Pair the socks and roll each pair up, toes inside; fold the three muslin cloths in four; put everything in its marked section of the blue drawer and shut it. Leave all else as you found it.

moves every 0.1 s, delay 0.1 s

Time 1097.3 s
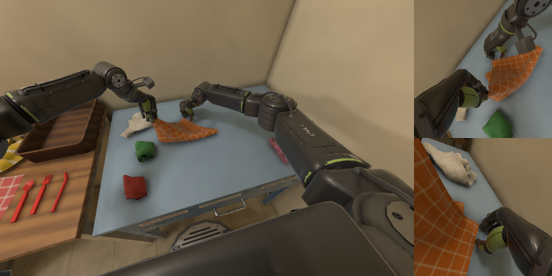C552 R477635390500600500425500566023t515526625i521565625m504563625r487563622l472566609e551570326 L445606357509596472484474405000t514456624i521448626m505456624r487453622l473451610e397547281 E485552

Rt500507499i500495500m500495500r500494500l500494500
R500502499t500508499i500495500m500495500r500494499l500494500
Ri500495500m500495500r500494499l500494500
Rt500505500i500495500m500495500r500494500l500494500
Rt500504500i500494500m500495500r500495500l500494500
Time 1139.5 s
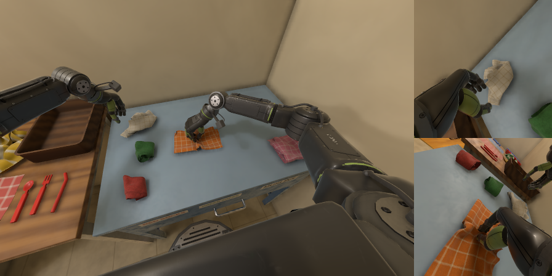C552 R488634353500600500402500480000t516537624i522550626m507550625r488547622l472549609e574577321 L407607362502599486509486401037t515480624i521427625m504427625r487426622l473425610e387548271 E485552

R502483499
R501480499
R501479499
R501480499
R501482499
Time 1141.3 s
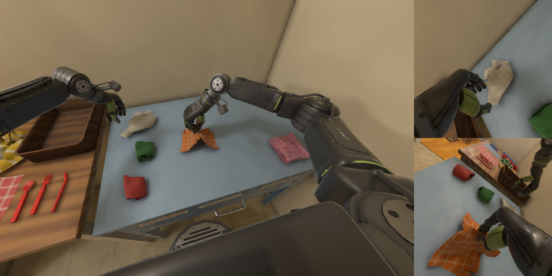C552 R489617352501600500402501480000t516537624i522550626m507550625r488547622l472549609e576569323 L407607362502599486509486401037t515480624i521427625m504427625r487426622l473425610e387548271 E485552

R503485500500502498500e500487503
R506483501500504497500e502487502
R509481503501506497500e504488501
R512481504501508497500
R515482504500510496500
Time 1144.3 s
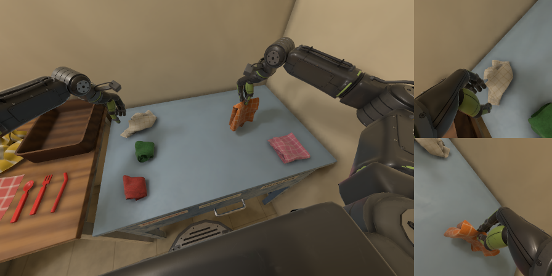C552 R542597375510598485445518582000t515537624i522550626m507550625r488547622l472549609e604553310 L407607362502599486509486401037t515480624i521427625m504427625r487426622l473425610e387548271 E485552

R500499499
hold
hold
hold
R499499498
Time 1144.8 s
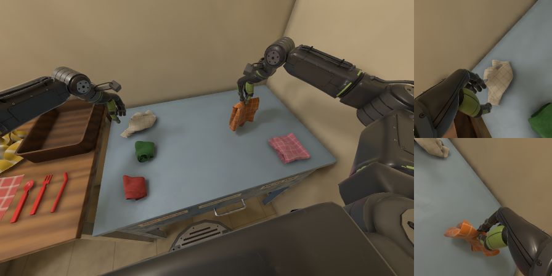C552 R542597375510598485446518582000t515537624i522550626m507550625r488547622l472549609e604553310 L407607362502599486509486401037t515480624i521427625m504427625r487426622l473425610e387548271 E485552

hold
hold
R499499499
hold
hold
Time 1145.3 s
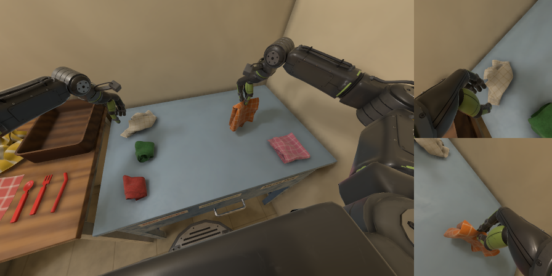C552 R542597375510598485446518582000t515537624i522550626m507550625r488547622l472549609e604553310 L407607362502599486509486401037t515480624i521427625m504427625r487426622l473425610e387548271 E485552

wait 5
R500500500501501500500
R501501502501503500500
R501503504502505501500
R501505506503507501500
R503508504503509501500
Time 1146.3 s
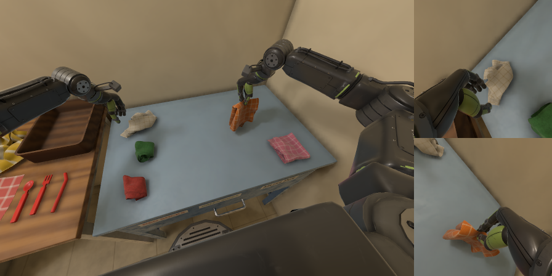C552 R542599377508599486450516585000t515537624i522550626m507550625r488547622l472549609e604553310 L407607362502599486509486401037t515480624i521427625m504427625r487426622l473425610e387548271 E485552

R504510501503510502500
R505512496504511502500
R506513492504511501500
R508513484503509501500e512502488
R509513478503507501500e516499484
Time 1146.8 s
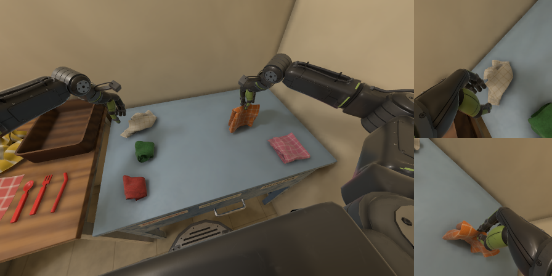C552 R545606376503600492467509594000t515537624i522550626m507550625r488547622l472549609e607556307 L407607362502599486509486401037t515480624i521427625m504427625r487426622l473425610e387548271 E485552

R509511473502505501500
R509511469501503501500
R509510468501501500500
R508511468
R507511469500500500500
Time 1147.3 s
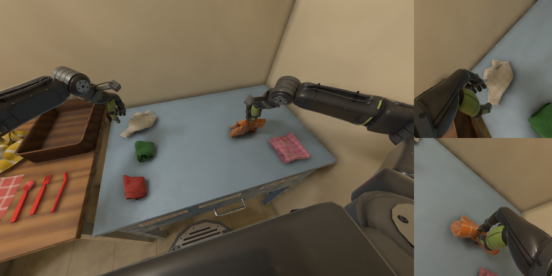C552 R550612361502600495473505596000t515537624i522550626m507550625r488547622l472549609e617556296 L407607362502599486509486401037t515480624i521427625m504427625r487426622l473425610e387548271 E485552

R508512470
R508514470
R507516470
R507518471499500500500
R507518473498500500500
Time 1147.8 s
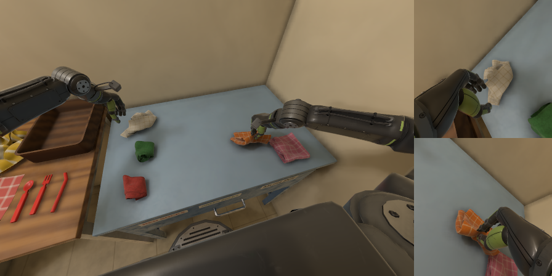C552 R554621345502600495473505596000t515537624i522550626m507550625r488547622l472549609e623556285 L407607362502599486509486401037t515480624i521427625m504427625r487426622l473425610e387548271 E485552

R506517476
R505516479499500500500
R504514483499500499500
R503511487
R502507491499500500500
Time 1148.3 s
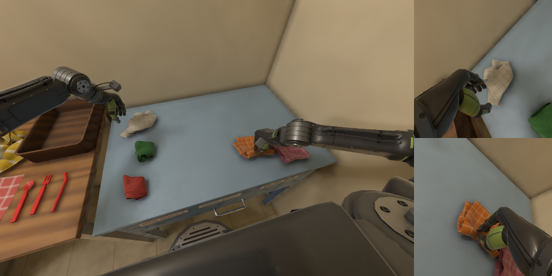C552 R557630334502600493473508596000t515537624i522550626m507550625r488547622l472549609e626555279 L407607362502599486509486401037t515480624i521427625m504427625r487426622l473425610e387548271 E485552

R502505494
R501502496
hold
hold
R499500499t506541477
R499501499t504529486i497485492m497494496r499506501l499506501
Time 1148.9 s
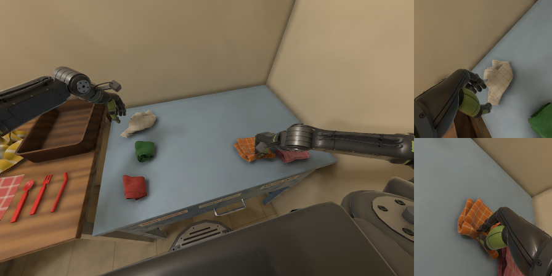C552 R558632332502600492473509596000t515537624i522550626m507550625r488547622l472549609e627555278 L407607362502599486509486401037t515480624i521427625m504427625r487426622l473425610e387548271 E485552

Rt501504497i499507500m498508499r500513501l498515501
Rt500486501i500519501m498515500r499523500l499522500
Rt500481501i498521500m499520500r500517500l500516500
Rt500481502i498518499m499516500r501509499l501509499
Rt500492500i498507499m499508500r501505499l502505499
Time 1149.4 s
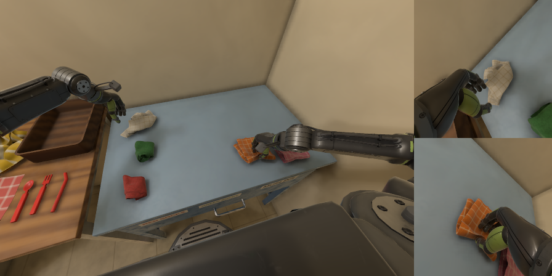C552 R558632332502600492473509596028t515525624i523568626m504568625r487568622l471570610e627555278 L407607362502599486509486401037t515480624i521427625m504427625r487426622l473425610e387548271 E485552

Rt500498500
Rt500501500r500503500
Rl500501500
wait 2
R500497499
R500496499
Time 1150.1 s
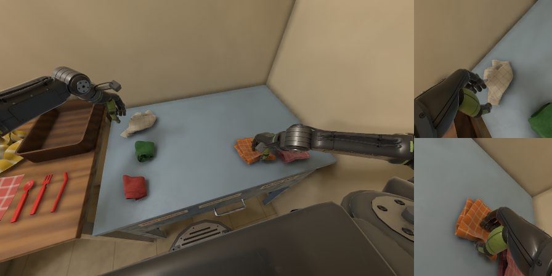C552 R557632332502600492473509596036t515522624i521572625m504573625r488572622l473574609e627555278 L407607362502599486509486401037t515480624i521427625m504427625r487426622l473425610e387548271 E485552

R500493498
R501491497
R501490496
R501489496
R500489496
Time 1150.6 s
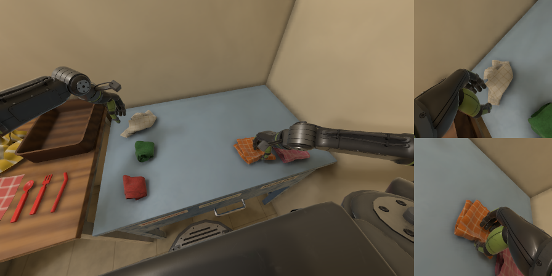C552 R558629331502600492473509596036t515522624i521572625m504573625r488572622l473574609e627554277 L407607362502599486509486401037t515480624i521427625m504427625r487426622l473425610e387548271 E485552

R500490497
R500493498
R500495498
hold
hold
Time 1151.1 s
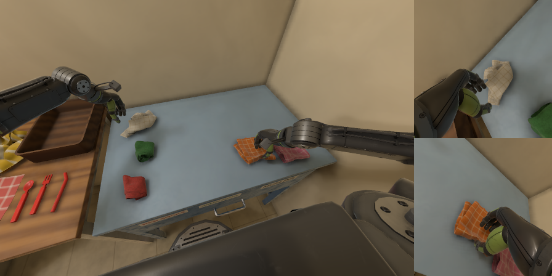C552 R558625330502600492473509596036t515522624i521572625m504573625r488572622l473574609e628553275 L407607362502599486509486401037t515480624i521427625m504427625r487426622l473425610e387548271 E485552

hold
R500498499 Lt500505500i500494500m500494500r500495500l500494500
R499497499 L499499499500498500500
R499496500499500499500 L499499499499496500500
R499494500499499499500 L499499499498495500500m500499500
R499492500499499499500 L499500500498493499500
R499491500498499499500 L499500500497491499500
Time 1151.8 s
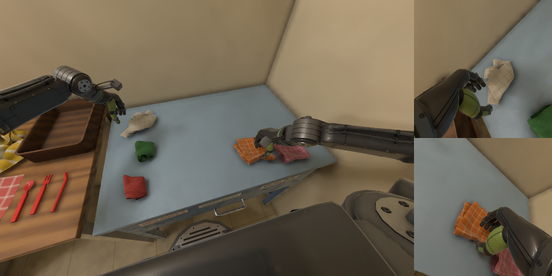C552 R558623331503600491473510596036t515522624i521572625m504573625r488572622l473574609e628553275 L407607362503599485514485402048t515484624i521422625m504422625r487421622l473419610e388547272 E485552

R498490501497499499500 L499500499497489499500
R498489502497499499500 L498499500497488499500
R497488502497499499500 L498500500496487499500
R496486502497499499500 L498500501496486499500
R496485502496498499500 L498500501496486499500
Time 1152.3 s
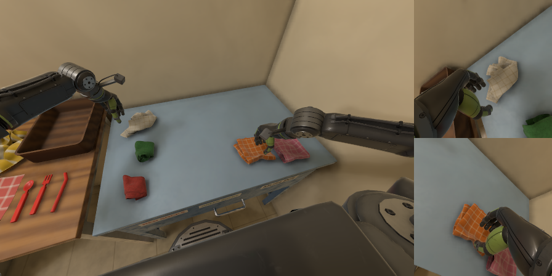C552 R557618332505599486471515595036t515522624i521572625m504573625r488572622l473574609e627553277 L406607363509598480534478408048t515484624i521421625m504422625r487421622l473419610e391547276 E485552

R495484502496498498500 L498501501496486499500
R495484502495499498500 L498501501496486498500
R494484503495499498500 L498501502496486498500
R494484503495498498500 L498501503497487498500
R494484502495498498500 L498501502498487498500e511498509
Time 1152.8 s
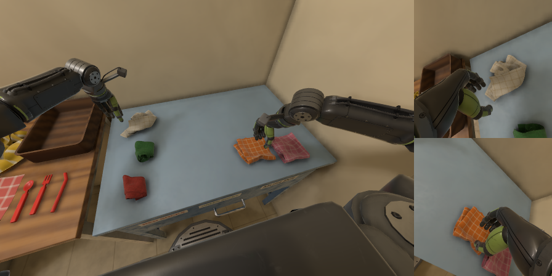C552 R555610333508597477470524592036t515522624i521572625m504573625r488572622l473574609e625553283 L406608364518595476556470423048t515484624i521421625m504422625r487421622l473419610e396547281 E485552

R494486502495498498500 L498500502498488498500
R495487502496499499500 L498499502498490498500
R496490501497499499500 L499501500498493498500
R496492501498499499500 L499500500499494499500
R497494500 L499500500499496499500
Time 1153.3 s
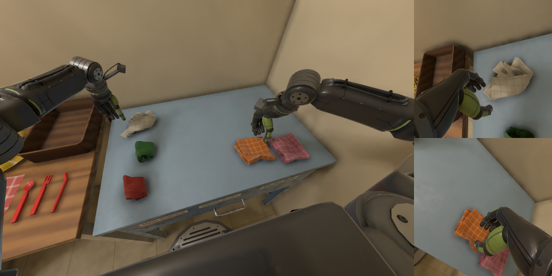C552 R552603334512594469467533589036t515522624i521572625m504573625r488572622l473574609e621554290 L405609365527593476569464438048t515484624i521421625m504422625r487421622l473419610e402548285 E485552

R498495500499500500500 L499499499499498500500
R499497499 L499499499500499500500
hold
hold
L500499498
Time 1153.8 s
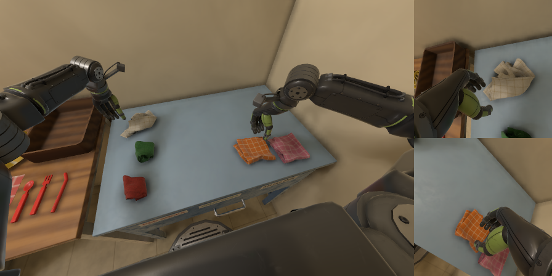C552 R551602334512594468467534588036t515522624i521572625m504573625r488572622l473574609e620554291 L405610366529593476571463440048t515484624i521421625m504422625r487421622l473419610e403548285 E485552

hold
B501500500
B508500500
B520500500
B529500499
B530500499
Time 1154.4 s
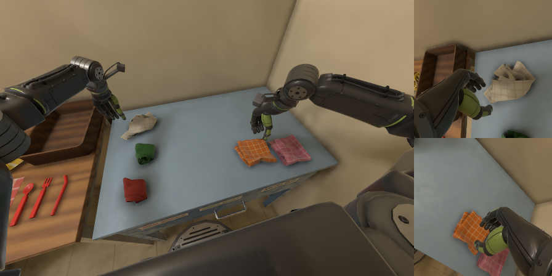C552 R551602335512594469467533588036t515522624i521572625m504573625r488572622l473574609e620554292 L405609367528593477571463440048t515484624i521421625m504422625r487421622l473419610e403549286 E485552

B522500500
hold
hold
hold
hold
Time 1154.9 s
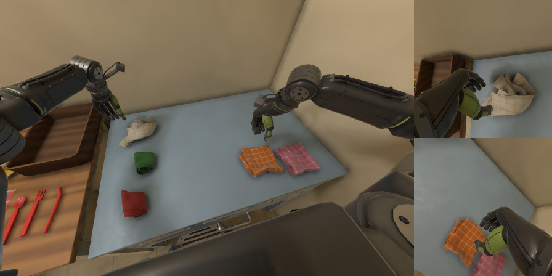C553 R552602333512594468467534588036t515522624i521572625m504573625r488572622l473574609e621553289 L405609365529593476571463440048t515484624i521421625m504422625r487421622l473419610e402548284 E485552

hold
hold
hold
hold
hold
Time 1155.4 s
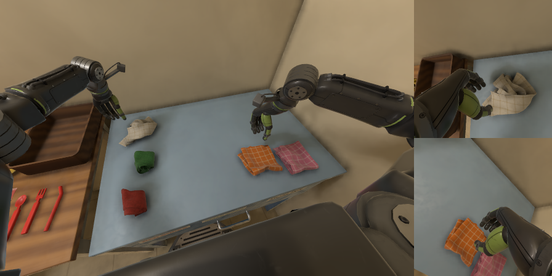C553 R551602334512594468467534588036t515522624i521572625m504573625r488572622l473574609e620554290 L405610366529593476571463440048t515484624i521421625m504422625r487421622l473419610e403549285 E485552

hold
R499499499500500501500 L499500499
R498499501500501502500 L499502500
R498497502500502504500 L500503499
R497496501500502505500 L500503499500499500500
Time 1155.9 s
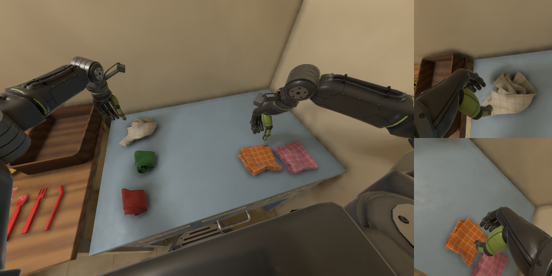C552 R551602335508594468467533589036t515522624i521572625m504573625r488572622l473574609e621553290 L405610366529593476571463440048t515484624i521421625m504422625r487421622l473419610e403549285 E485552

R496496501500502507500 L499504498
R495495502500503509500 L498506498500499500500
R495494503500504511500 L498508499500498500500
R494494504500504512500 L499509500
R494494504500505513500 L499509499500498500500
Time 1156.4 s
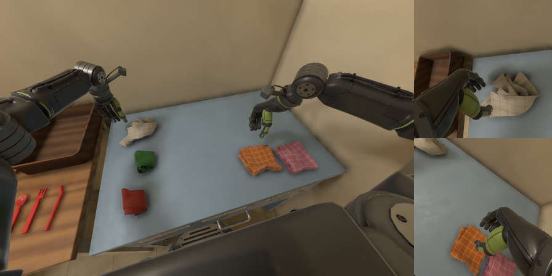C552 R548600337490594468467527590036t515522624i521572625m504573625r488572622l473574609e623553286 L405615366529593477573463442048t515484624i521421625m504422625r487421622l473419610e404551286 E485552

R493494504500505514500 L498510499
R492494504500504514500 L498510498500499500500
R492494504499504514500 L499510498501499500500
R492495503499505514500 L500510498
R491495503500505514500 L501510497500499500500
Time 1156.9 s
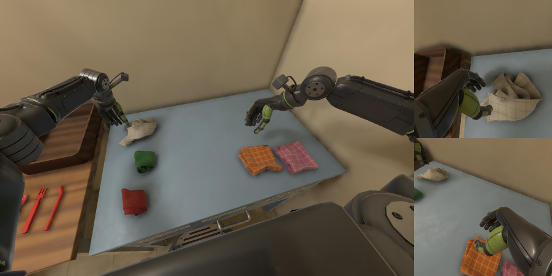C552 R543597340465588468469521593036t515522624i521572625m504573625r488572622l473574609e625553282 L404620366530593478574463444048t515484624i521421625m504422625r487421622l473419610e404554286 E485552

R490495502500504514500 L502510496
R491496502500504514500 L502509496
R491496502500503514500 L502509496
R491496502499503513500 L502509496
R492497502499503512500 L502508497
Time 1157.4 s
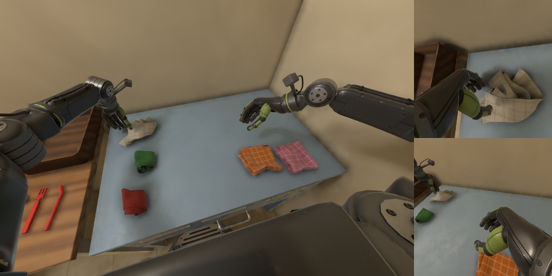C552 R538595342442576471471513595036t515522624i521572625m504573625r488572622l473574609e627552278 L406626365530593478574463445048t515484624i521421625m504422625r487421622l473419610e404557286 E485552

R493497502500503510500 L502506497
R494497501500503508500 L502505497
R495497500500502506500 L501504497
R496498499500501504500 L501502498
R497499499500501503500 L500501498
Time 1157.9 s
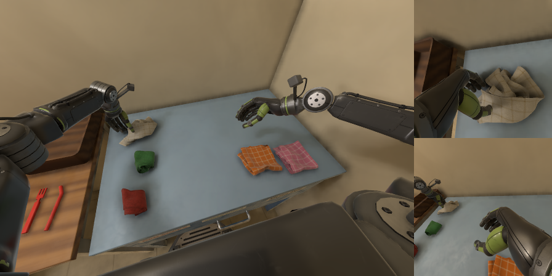C552 R534593343429566474473509596036t515522624i521572625m504573625r488572622l473574609e627553277 L407629364530593478574463445048t515484624i521421625m504422625r487421622l473419610e403559286 E485552

R498499499
hold
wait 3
L498499499
hold
hold
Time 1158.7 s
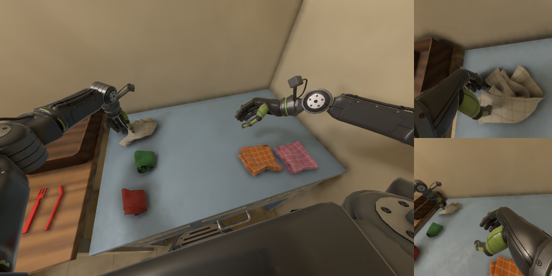C552 R534594343428564475474509596036t515522624i521572625m504573625r488572622l473574609e627553277 L406630364530593478575463445048t515484624i521421625m504422625r487421622l473419610e403559285 E485552

hold
Lt500495500i500505500m500505500r500505500l500503500
L501499499
Lt500495500i500505500m500505500r500505500l500503500
Lt500496500i500505500m500505500r500505500l500503500
L500500499t500496500i500505500m500505500r500505500l500503500
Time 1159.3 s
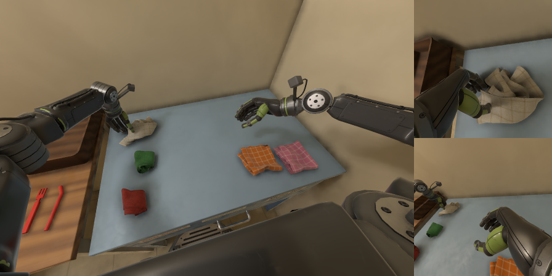C552 R534594343428564474474509596036t515522624i521572625m504573625r488572622l473574609e627553277 L407630364530593478574463445036t515479624i521428625m504428625r487427622l472423610e404559286 E485552

L501500499t500496500i500505500m500505500r500505500l500504500
Lt500496500i500505500m500505500r500505500l500504500
Lt500496500i500505500m500505500r500505500l500504500
Lt500496500i500505500m500505500r500505500l500504500
Lt500496500i500505500m500505500r500505500l500505500
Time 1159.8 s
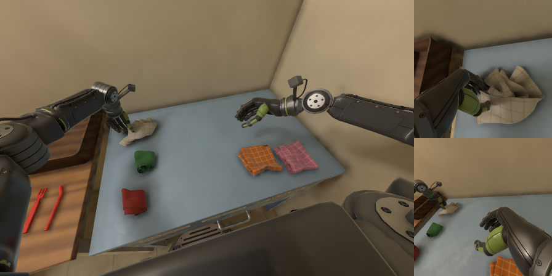C552 R534594343428564474474509596036t515522624i521572625m504573625r488572622l473574609e627553277 L407630364530593478574463445024t515474624i521435625m504435625r487435622l472428610e404559286 E485552

Lt500496500i500505500m500505500r500505500l500505500
Lt500496500i500505500m500505500r500505500l500505500
Lt500496500i500505500m500505500r500505500l500506500
Lt500495500i500506500m500505500r500505500l500506500
Lt500495500i500506500m500505500r500505500l500506500
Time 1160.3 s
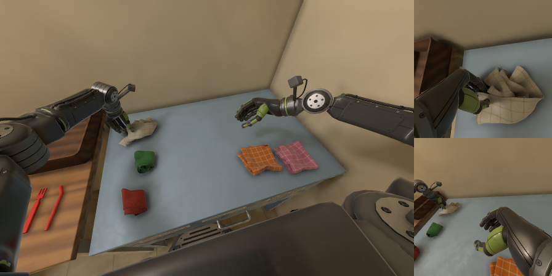C552 R534594343428564475474509596036t515522624i521572625m504573625r488572622l473574609e627553277 L407630364530593478574463445009t515467624i521443626m504444625r487443622l472438610e404559286 E485552

Lt500495500i500506500m500505500r500505500l500506500
Lt500495500i500506499m500505500r500505500l500506500
Lt500495500i500506499m500505500r500506500l500506500
Lt500495500i500505499m500505500r500505500l501506500
Lt500493500l501506499
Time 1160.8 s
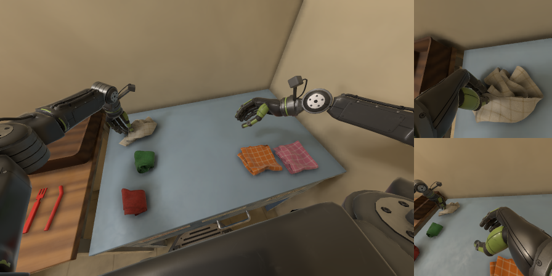C552 R534594343428564475474509596036t515522624i521572625m504573625r488572622l473574609e627553277 L407630364530593478574463445000t515463625i522449626m504450626r487451622l472446610e404559286 E485552

Lt500491499
Lt501486495i498507497m500504498
Lt503469486i497517493m501509495l500501500
Lt506456474i496525487m501513492
Lt507452471i497526486m501513492
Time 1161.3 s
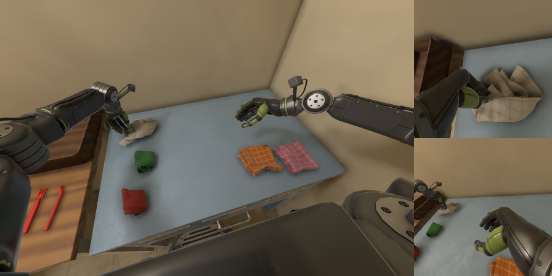C552 R534594343428564475474509596036t515522624i521572625m504573625r488572622l473574609e627553277 L407630364530593478574463445000t514461625i521451625m505452626r487453622l473451609e404559286 E485552

Lt508455472
Lt509457474
hold
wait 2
Lt509459474
hold
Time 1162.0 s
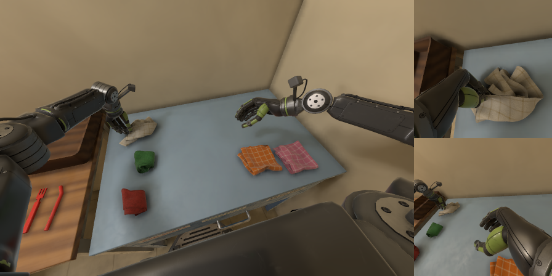C552 R534594343428564474474509596036t515522624i521572625m504573625r488572622l473574609e627553277 L407630364530593478574463445000t512456624i521452625m504451626r487453622l473451609e404559286 E485552

hold
hold
hold
hold
hold
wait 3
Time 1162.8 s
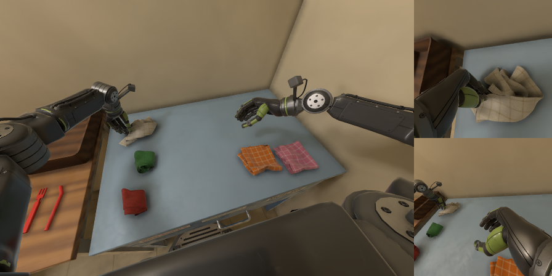C552 R534594343428564475474509596036t515522624i521572625m504573625r488572622l473574609e627553277 L407630364530593478574463445000t512456624i521452625m504451626r487453622l473451609e404559286 E485552

hold
hold
hold
hold
hold
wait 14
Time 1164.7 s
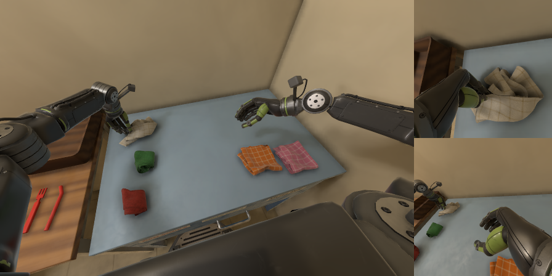C552 R534594343428564475474509596036t515522624i521572625m504573625r488572622l473574609e627553277 L407630364530593478574463445000t512456624i521452625m504451626r487453622l473451609e404559286 E485552

hold
Li496525486
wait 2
L500496499
L501492498500501500500
L501487498500503499500
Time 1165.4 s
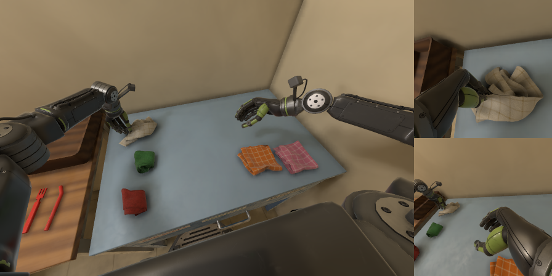C552 R534594343428564474474509596036t515522624i521572625m504573625r488572622l473574609e627553277 L407629364530593478574463444000t512455624i522452625m504450626r487453622l473451609e404559286 E485552

L502483498500505499500e497489498
L504478498500507500500e497485498
L505473497500509500500
L506468497499511499500
L507464497499513499500
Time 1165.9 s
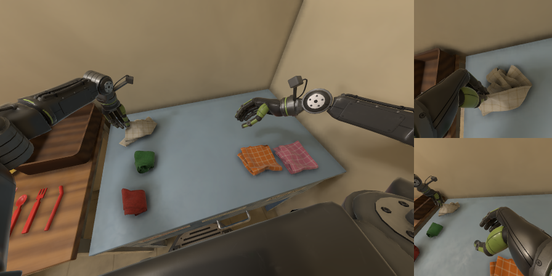C552 R534594343428564475474509596036t515522624i521572625m504573625r488572622l473574609e627553277 L409618363527593474567462436000t512455624i522452625m504450626r487453622l473451609e401553284 E485552

L509463498499515499500
L509463497499516499500m502516491
L510464497499516499500
L511465497498516499500
L513467497498516499500e508484503
